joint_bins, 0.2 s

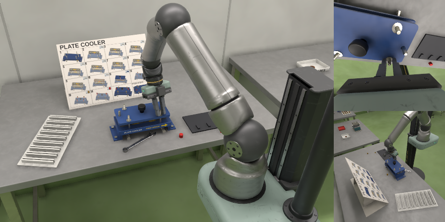R joints 63 45 -22 97 15 62 -16, 129 -465 101, -8 33 -94, -97 -26 0, 17. Torso joints 573. Camera 461 558 856, -27 -77 -57, -95 32 2

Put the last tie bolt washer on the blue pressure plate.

128 128 128 128 128 128 128 64 128
